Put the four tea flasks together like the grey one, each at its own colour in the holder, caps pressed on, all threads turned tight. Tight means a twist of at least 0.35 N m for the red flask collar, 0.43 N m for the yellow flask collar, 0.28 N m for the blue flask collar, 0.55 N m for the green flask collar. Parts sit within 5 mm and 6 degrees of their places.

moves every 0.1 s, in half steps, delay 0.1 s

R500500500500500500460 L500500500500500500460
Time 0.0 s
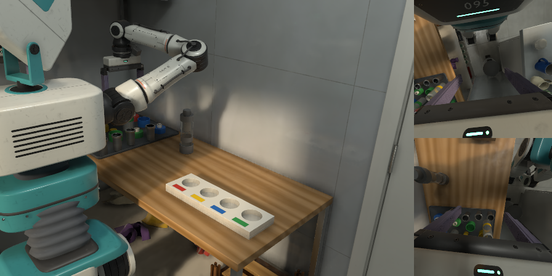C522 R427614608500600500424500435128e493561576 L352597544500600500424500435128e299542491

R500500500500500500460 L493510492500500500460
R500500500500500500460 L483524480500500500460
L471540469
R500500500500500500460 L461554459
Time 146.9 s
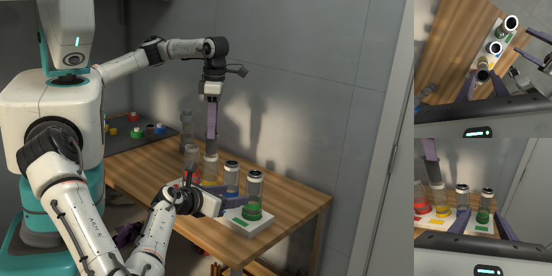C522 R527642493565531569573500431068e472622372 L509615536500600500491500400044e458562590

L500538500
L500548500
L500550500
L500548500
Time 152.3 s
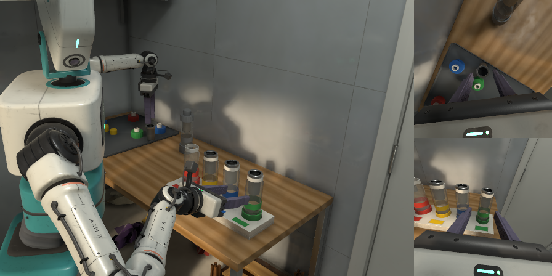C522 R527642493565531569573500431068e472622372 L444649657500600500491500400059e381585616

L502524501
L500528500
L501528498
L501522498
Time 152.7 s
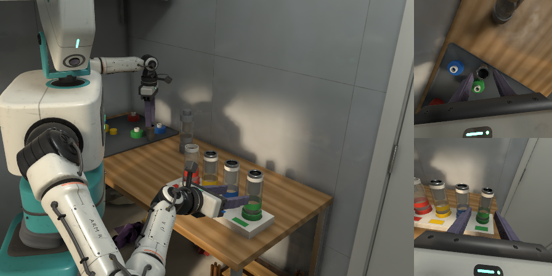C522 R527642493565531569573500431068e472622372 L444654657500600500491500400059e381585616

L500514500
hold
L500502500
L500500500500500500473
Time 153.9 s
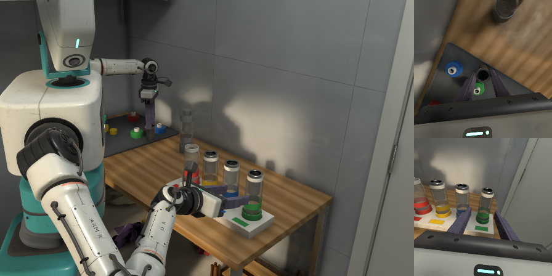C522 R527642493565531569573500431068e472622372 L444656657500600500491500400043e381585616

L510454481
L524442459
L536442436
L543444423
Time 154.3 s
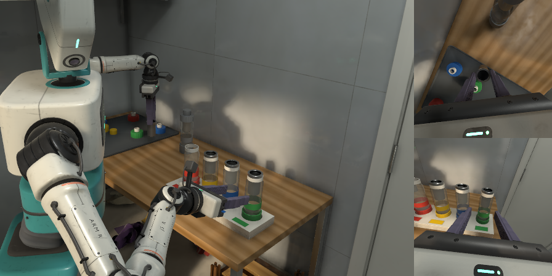C522 R527642493565531569573500431068e472622372 L447648652500600500491500400043e381584616

L544448417
L544452412
L544452412
L544452412
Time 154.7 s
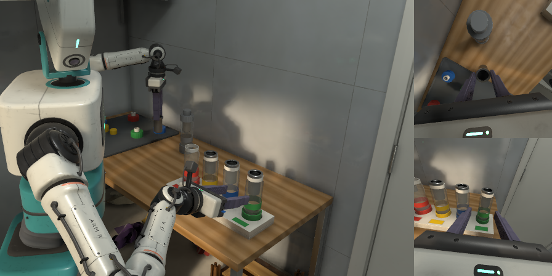C522 R527642493565531569573500431068e472622372 L456637635500600501491501400043e384584617

L544452412
L544452412
L542452412
L542454412e563480501
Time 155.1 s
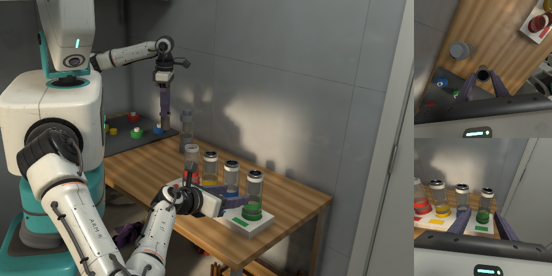C522 R527642493565531569573500431068e472622372 L466626615500600501491501400043e395582619

L543456410e564472498
L541456409e571474494
L541458409e575478490
L542462407e576468484
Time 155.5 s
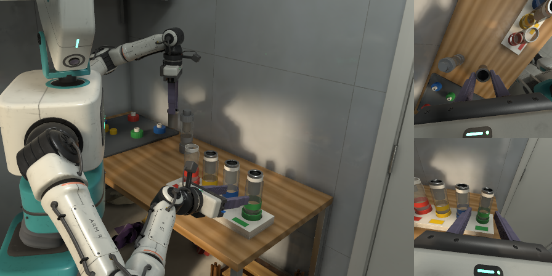C522 R527642493565531569573500431068e472622372 L475616596500600501491501400043e409577618

L542466404e573456478
L542470404e565444471
L542476404e562440465
L540488408e558450463
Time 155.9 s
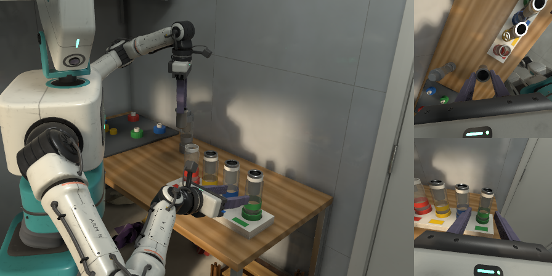C522 R527642493565531569573500431068e472622372 L484609575500600501491501400043e426568613

L534500414e558468463
L528514431e547486471
L521524448
L511528470
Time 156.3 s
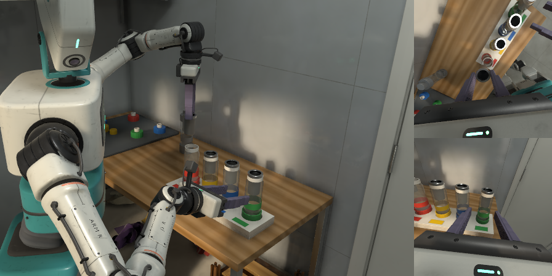C522 R527642493565531569573500431068e472622372 L491608556500600501491501400043e438560605

L505526487
L502514496
L500504500
hold
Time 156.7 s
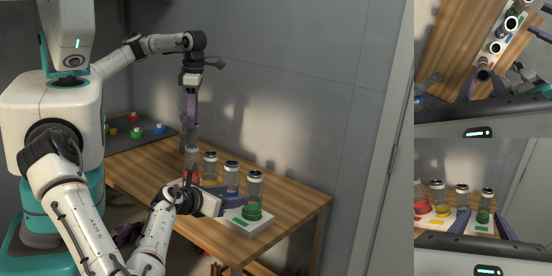C522 R527642493565531569573500431068e472622372 L493613552500600500491500400043e441561604

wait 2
L500506500
L500514500
L500522500
L500528500
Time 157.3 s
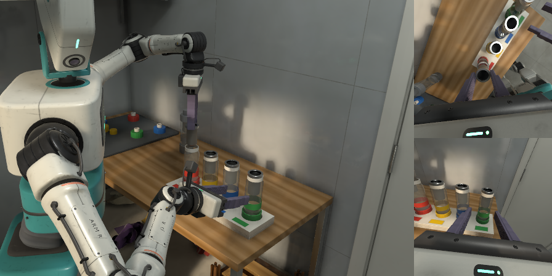C522 R527642493565531569573500431068e472622372 L493615552500600500491500400043e441562604

L500538500
L500546500
L500550500
L500548500
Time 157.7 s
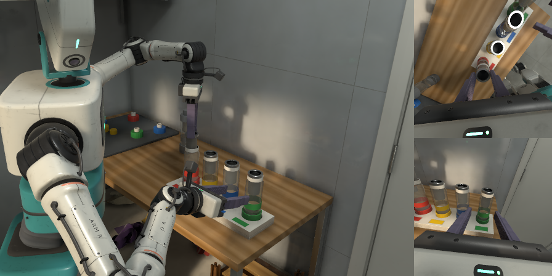C522 R527642493565531569573500431068e472622372 L493623552500600500491500400043e441565606

L500538500
L500524500
L502510501
hold
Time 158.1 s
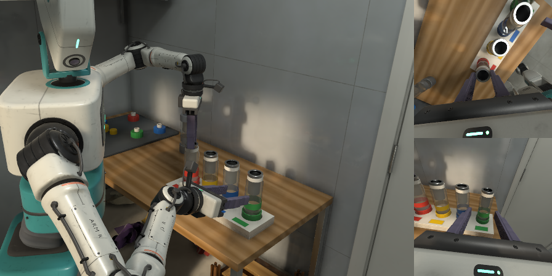C522 R527642493565531569573500431068e472622372 L493631552500600500491500400043e441569606

L500500500
hold
L500500500500500500516
hold
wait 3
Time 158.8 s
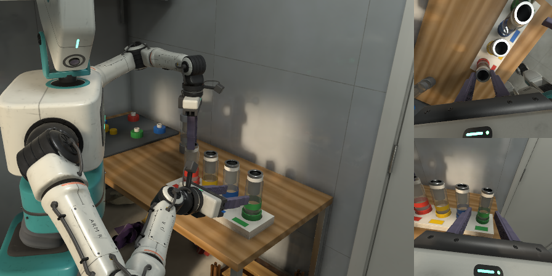C522 R527642493565531569573500431068e472622372 L493631552500600500491500400049e441569606

hold
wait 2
R513506505500502500500 L495476504500498500500
R526512511500504500500 L490452515500494500500
R532514521 L477450540500486500500
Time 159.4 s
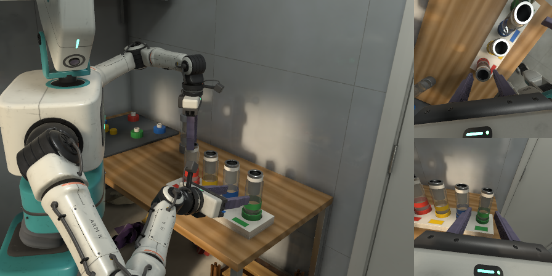C522 R528642493566531569572500431068e472623373 L493630553500600500491500400059e441568607

R534516529 L463462562500480500500e439492529
R537518538 L452480581500476500500e420504537
R538518538 L447496592499474502503
R537518538 L446508598501470503500
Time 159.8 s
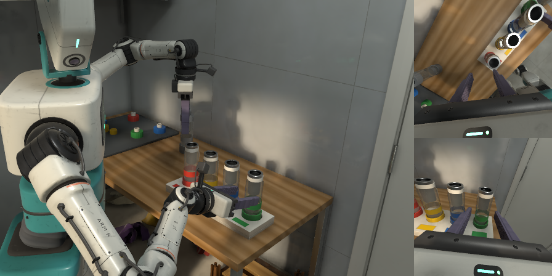C522 R536646499567531568571500430068e476626380 L486621565501600500505500400059e428567612

R534514534 L448512599502468501505
R530512529 L449516597502468501500
R524510524 L449518597502468501507
R513506514 L449520597502466501500
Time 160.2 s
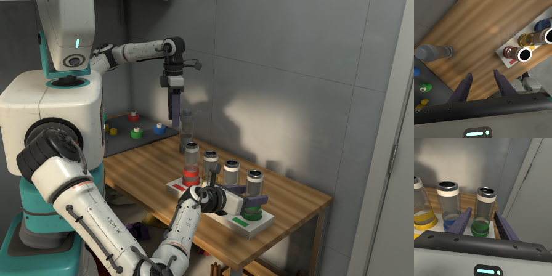C522 R543649507566531568572500430068e481629388 L474624586500600500528500404064e408575618

L449522597500466500500
L449522597500466500500
L449522595502466501504
L449524595502466501500
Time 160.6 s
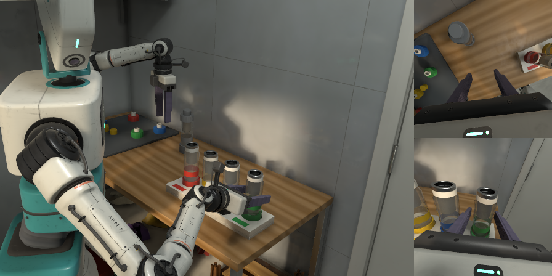C522 R545650509567531568572500430068e482629390 L463628608501600499552499415066e391582618

L449526595502466501500
L448526595502466501500e461520488
R500502500 L448526595502466501500e468522488
L448528595502468501500
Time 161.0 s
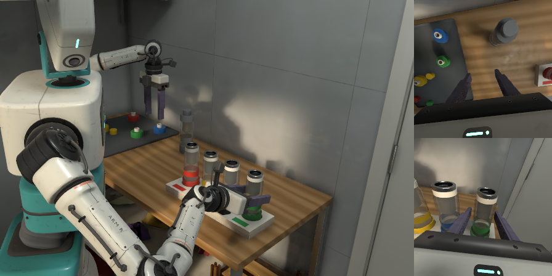C522 R545650509567531568572500430068e482629390 L452634629500600499572499431070e380586616

L447530592502468501500
R500500500 L445534591502470501500
L446536589503472499500
L447540583503474499500
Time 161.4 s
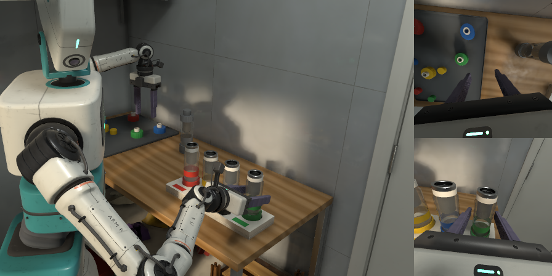C522 R545650509567531568571500430068e482629390 L440640649500600499587500450070e375589614

L452544574502478501500
L464546556502484501500e503508499
L477546535503492499500e498508499
L488538519503498499500
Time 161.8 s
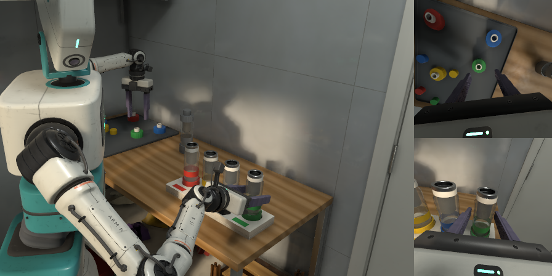C522 R545650509567531568571500430068e482629390 L429650665500600499594500466070e375589614

L494530508
hold
L500504500
hold
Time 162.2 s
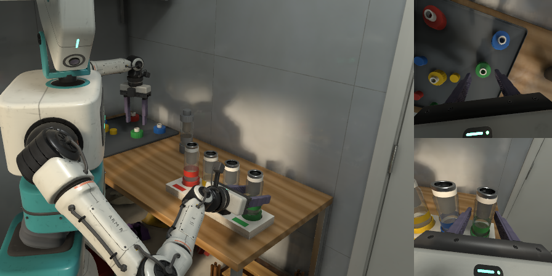C522 R545650509567531568571500430068e482629390 L427656667500600500594500467070e374589614

hold
hold
L502522501
L502542501
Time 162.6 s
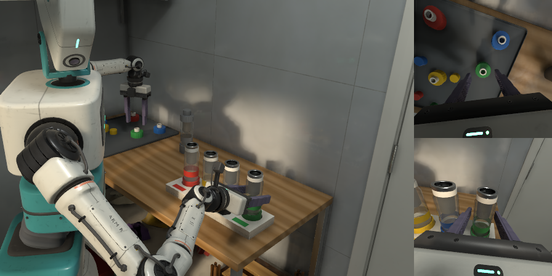C522 R545650509567531568571500430068e482629390 L427657667500600500594500467070e374589614

L500550500
L500546500
L500536500
L500524500
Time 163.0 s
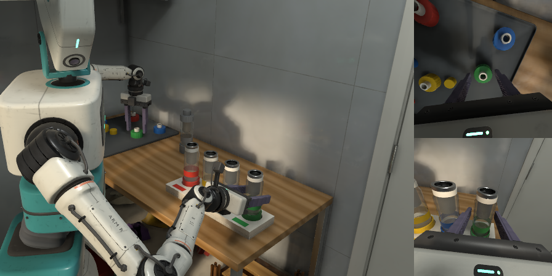C522 R545650509567531568571500430068e482629390 L427667667500600500594500467070e375589614

L500512500
hold
hold
L500500500500500500474
L500500500
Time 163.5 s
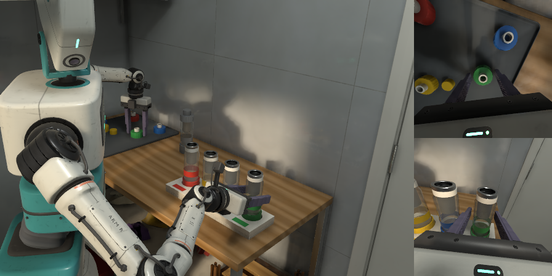C522 R545650509567531568571500430068e482629390 L427670667500600500594500467070e376589615

hold
hold
hold
hold
L506478494500498500500
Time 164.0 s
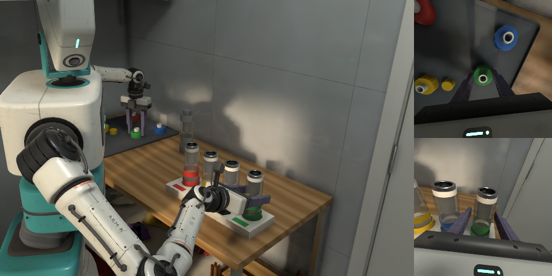C522 R545650509567531568571500430068e482629390 L427670667500600500594500467056e376589615

L511456483500496500500
L520448463500492500500e487508495
R500500500500500500470 L532448444500490500500e488508496
L545450429500488500500e493508496
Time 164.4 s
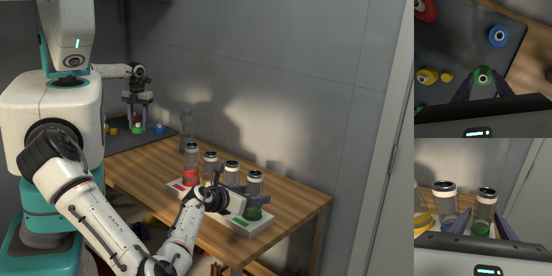C522 R545650509567531568571500430068e482629390 L431661662500600501596500471056e373589614

L550456418497486501500
L556460416497486501500
L558464415497486501500
L559466414498484499500
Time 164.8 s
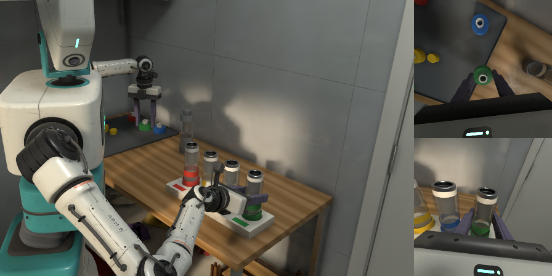C522 R545650509567531568571500430051e482629390 L442651644500600501598501481056e373590614

L559466414498484499500
L559466414498484499500
L560466416497482501500
L560468416498482499500
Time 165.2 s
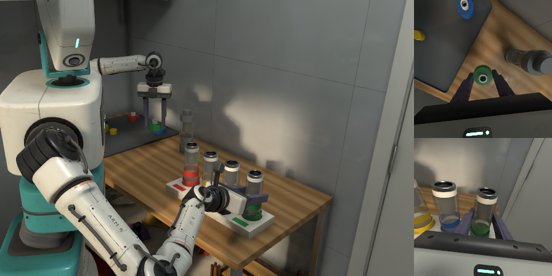C522 R545650509567531568571500430051e482629390 L455643625500600501600500493056e380587616

L561468415498482499500
L561468415500482500500
L560468416500482500500
L562468417498482499500e579468501
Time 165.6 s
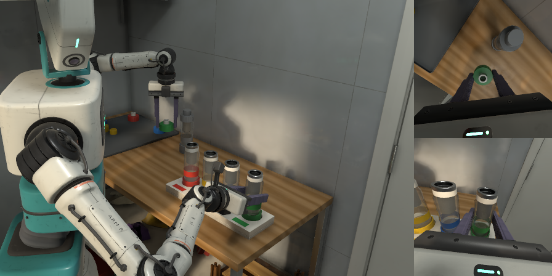C522 R545650509567531568571500430051e482629390 L468636607500600501600500506056e393582619

L563468416498482499500e582460496
L563466416498480499500
L562468417498480499500
L562470417498482499500
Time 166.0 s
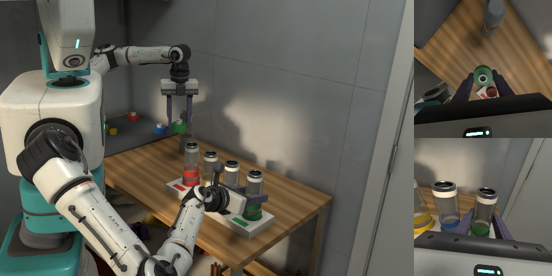C522 R545650509567531568571500430051e482629390 L482629588500600500598500521056e411574618

L563472416500482500500
L563470416500482500500
L563472416498482499500
L563472416499482497500e579464449
